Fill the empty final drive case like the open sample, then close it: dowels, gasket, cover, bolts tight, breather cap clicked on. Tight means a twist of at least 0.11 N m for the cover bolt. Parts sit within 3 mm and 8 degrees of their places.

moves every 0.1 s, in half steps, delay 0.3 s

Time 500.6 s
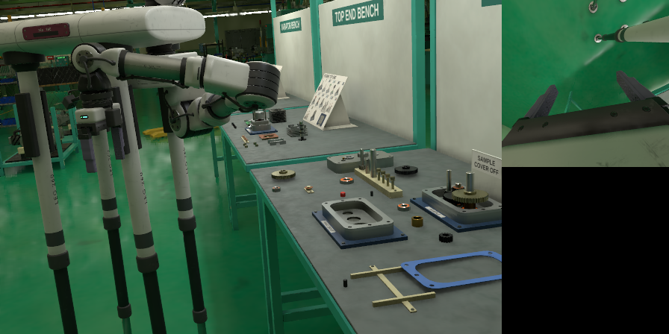C514 R413562533500600500525500597110e500526538

B521488500
B516491500
hold
hold
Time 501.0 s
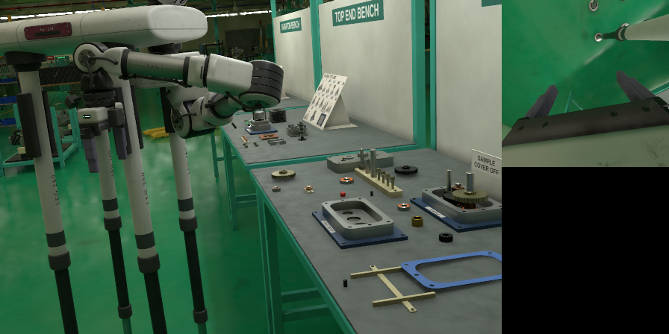C514 R416562530500600500525500597110e503526536

hold
hold
hold
hold
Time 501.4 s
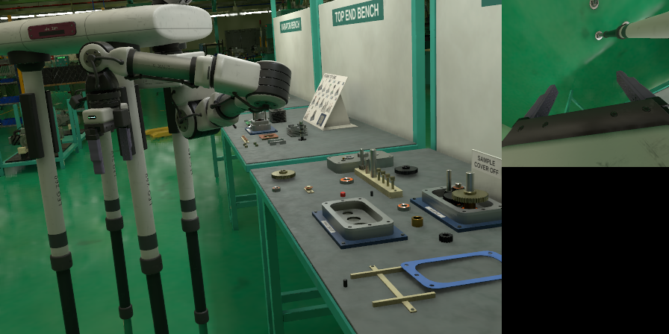C514 R419562527500600500525500597110e506526533

hold
hold
B499500500
B492503500
